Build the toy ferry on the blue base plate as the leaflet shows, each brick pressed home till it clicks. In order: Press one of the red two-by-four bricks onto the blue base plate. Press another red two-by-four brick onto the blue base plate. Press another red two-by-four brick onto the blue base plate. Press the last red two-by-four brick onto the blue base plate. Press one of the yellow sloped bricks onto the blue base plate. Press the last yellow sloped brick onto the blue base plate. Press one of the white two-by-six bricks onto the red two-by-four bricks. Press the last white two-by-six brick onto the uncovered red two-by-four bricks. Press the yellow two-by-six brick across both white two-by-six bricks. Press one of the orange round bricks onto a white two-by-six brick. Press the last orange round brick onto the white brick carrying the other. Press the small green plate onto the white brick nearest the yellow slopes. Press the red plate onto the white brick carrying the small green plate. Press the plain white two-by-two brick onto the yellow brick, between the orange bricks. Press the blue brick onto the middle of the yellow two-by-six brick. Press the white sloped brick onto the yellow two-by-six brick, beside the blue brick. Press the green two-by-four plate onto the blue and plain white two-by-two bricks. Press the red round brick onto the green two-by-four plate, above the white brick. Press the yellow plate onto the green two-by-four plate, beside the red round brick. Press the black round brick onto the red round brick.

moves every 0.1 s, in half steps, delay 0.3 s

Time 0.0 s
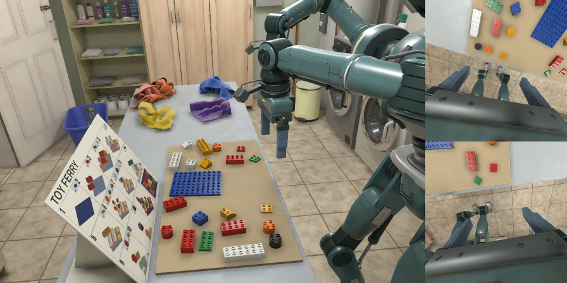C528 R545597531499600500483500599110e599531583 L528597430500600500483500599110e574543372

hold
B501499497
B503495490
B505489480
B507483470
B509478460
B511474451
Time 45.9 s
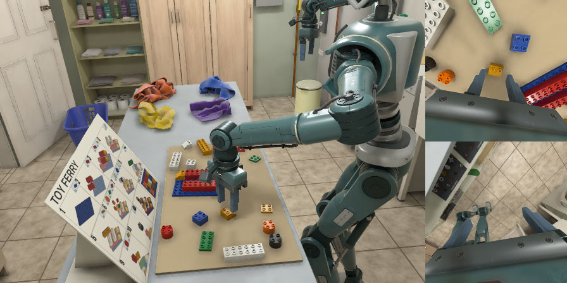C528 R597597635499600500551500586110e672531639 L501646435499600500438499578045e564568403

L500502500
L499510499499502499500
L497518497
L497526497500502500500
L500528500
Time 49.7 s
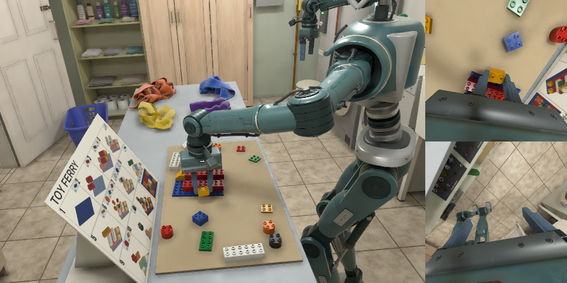C528 R597597635499600500551500586110e672531639 L483643450500600500402500480031e545568412

L478498517500460500500
Re500500500 L479498519500462500500e478494520
L481496517500462500500
L479494519500462500500
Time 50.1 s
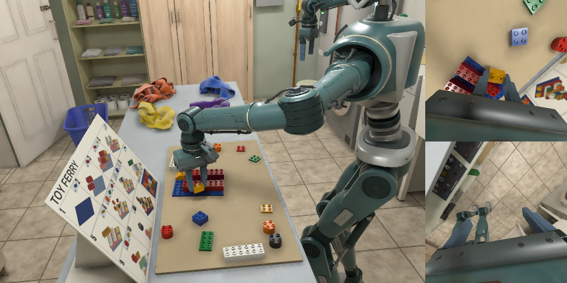C528 R597597635499600500551500586110e672531639 L478643453500600500412500453031e540568416

L481498517501462499500
L479498519500462500500
L479498519500462500500
L481498517500462500500
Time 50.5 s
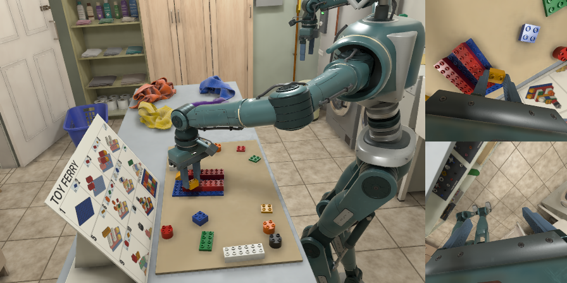C528 R597597635499600500551500586110e672531639 L474642457500600500428500430031e536567419

L479498516500462500500
L478498517500462500500
L479498519500460500500
L479500519500460500500
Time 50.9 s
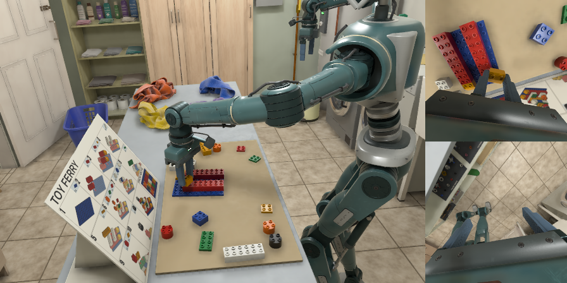C528 R597597635499600500551500586110e672531639 L470642461500600500451500413031e532567423

L481500517500462500500
L482502516500466500500
L484506515500472500500
L485512513500480500500
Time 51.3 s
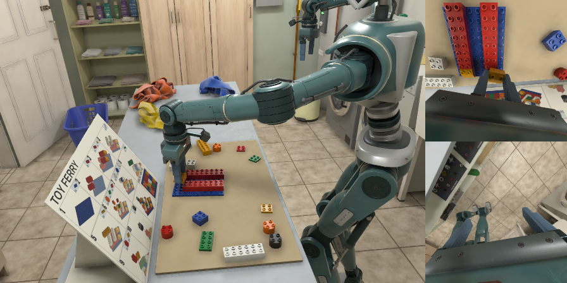C528 R597597635499600500551500586110e672531639 L466641464500600500474500403031e528567428

L490510509500488500500
hold
hold
L500500500
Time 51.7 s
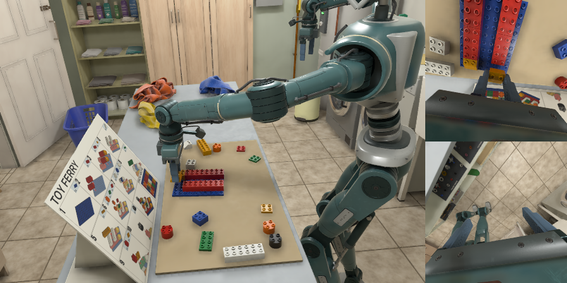C528 R597597635499600500551500586110e672531639 L462643468500600500496500400031e525568432

hold
L503504500499500499500
L507506499496500498500
L507516499495500497500
L503528500495500497500e486500518
L500534500496500496500e488504519
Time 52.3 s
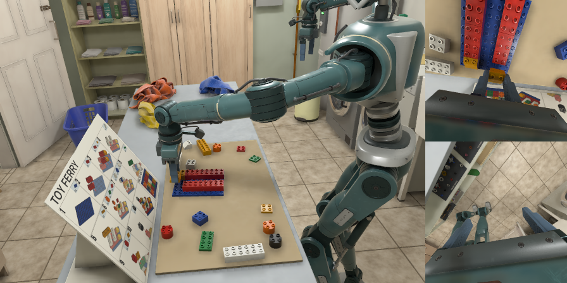C528 R597597635499600500551500586110e672531639 L462644468500600500497500400031e524568433

L499528499
L503518497
L506510495
L506504495501500501500
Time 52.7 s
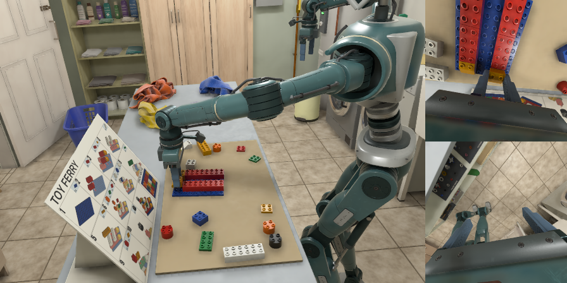C528 R597597635499600500551500586110e672532639 L462649468503600496497496400031e522569436

L503504495504500504500
L502512496505500506500
L500524497
L500530497
